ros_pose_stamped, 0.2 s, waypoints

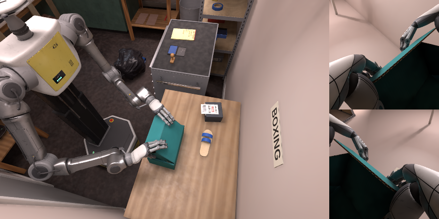R 705 -173 190, 68 41 -60, 39 49 78, 104, tips 9 -7 133, 25 113 134, 6 113 135, -11 114 131. L 692 1 190, 74 -30 -61, -47 42 -78, 104, tips 9 10 133, 26 -114 134, 7 -113 136, -11 -113 132. Base. Camera 882 -419 1083, -22 47 -85, 94 33 -6
right_pose: {position: {x: 0.7048, y: -0.1727, z: 0.1898}, orientation: {x: 0.353, y: 0.823, z: 0.360, w: 0.261}}
right_gripper: {position: 0.1037}
right_thumb: {thumb_x: 0.0092, thumb_y: -0.0072, thumb_z: 0.1327}
right_index: {index_x: 0.0249, index_y: 0.1132, index_z: 0.1342}
right_middle: {middle_x: 0.0064, middle_y: 0.1126, middle_z: 0.1351}
right_ring: {ring_x: -0.0113, ring_y: 0.1137, ring_z: 0.1313}
left_pose: {position: {x: 0.6919, y: 0.0014, z: 0.1898}, orientation: {x: -0.417, y: 0.793, z: -0.338, w: 0.287}}
left_gripper: {position: 0.1037}
left_thumb: {thumb_x: 0.0087, thumb_y: 0.0103, thumb_z: 0.1329}
left_index: {index_x: 0.0255, index_y: -0.1142, index_z: 0.1341}
left_middle: {middle_x: 0.0068, middle_y: -0.1128, middle_z: 0.1357}
left_ring: {ring_x: -0.0114, ring_y: -0.1135, ring_z: 0.1315}
base: {forward: 0.0000, left: 0.0000, turn_left: 0.000}

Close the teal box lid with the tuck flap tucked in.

right_pose: {position: {x: 0.6973, y: -0.1798, z: 0.1815}, orientation: {x: 0.342, y: 0.814, z: 0.371, w: 0.287}}
right_gripper: {position: 0.1011}
right_thumb: {thumb_x: 0.0089, thumb_y: -0.0061, thumb_z: 0.1328}
right_index: {index_x: 0.0249, index_y: 0.1112, index_z: 0.1352}
right_middle: {middle_x: 0.0065, middle_y: 0.1128, middle_z: 0.1351}
right_ring: {ring_x: -0.0116, ring_y: 0.1145, ring_z: 0.1312}
left_pose: {position: {x: 0.6827, y: 0.0079, z: 0.1807}, orientation: {x: -0.408, y: 0.784, z: -0.345, w: 0.315}}
left_thumb: {thumb_x: 0.0086, thumb_y: 0.0092, thumb_z: 0.1336}
left_index: {index_x: 0.0255, index_y: -0.1105, index_z: 0.1362}
left_middle: {middle_x: 0.0068, middle_y: -0.1129, middle_z: 0.1356}
left_ring: {ring_x: -0.0113, ring_y: -0.1127, ring_z: 0.1315}
